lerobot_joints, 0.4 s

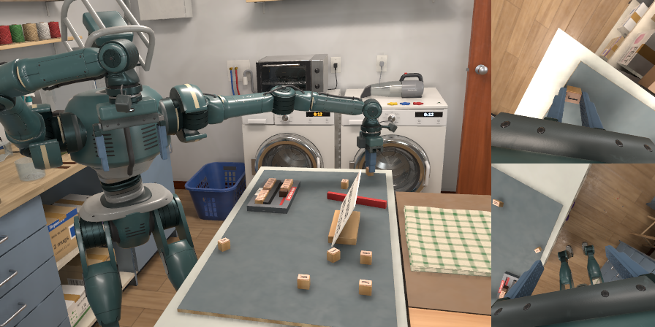R joints 126 13 -103 71 -56 98 -124, 478 -44 1174, 0 0 -100, 0 -100 0, 110. L joints 73 91 -90 36 104 -80 13, 209 799 897, -1 1 -100, 94 -35 -1, 25. Torso joints 379. Base. Camera 1383 -195 1456, -86 38 -33, 42 90 -7
{"right_j1.pos": 126.1, "right_j2.pos": 13.1, "right_j3.pos": -103.2, "right_j4.pos": 71.1, "right_j5.pos": -55.6, "right_j6.pos": 97.8, "right_j7.pos": -123.8, "right_grip.pos": 100, "left_j1.pos": 72.9, "left_j2.pos": 91.1, "left_j3.pos": -90.0, "left_j4.pos": 35.7, "left_j5.pos": 103.7, "left_j6.pos": -80.3, "left_j7.pos": 13.2, "left_grip.pos": 23, "t1.pos": 378.8, "forward.pos": 0.0, "left.pos": 0.0, "turn_left.pos": 0.0}

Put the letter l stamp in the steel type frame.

{"right_j1.pos": 126.1, "right_j2.pos": 13.1, "right_j3.pos": -103.2, "right_j4.pos": 71.0, "right_j5.pos": -55.6, "right_j6.pos": 97.8, "right_j7.pos": -123.8, "right_grip.pos": 100, "left_j1.pos": 76.3, "left_j2.pos": 93.0, "left_j3.pos": -84.6, "left_j4.pos": 38.8, "left_j5.pos": 96.4, "left_j6.pos": -85.3, "left_j7.pos": 14.6, "left_grip.pos": 16, "t1.pos": 378.8, "forward.pos": 0.0, "left.pos": 0.0, "turn_left.pos": 0.0}
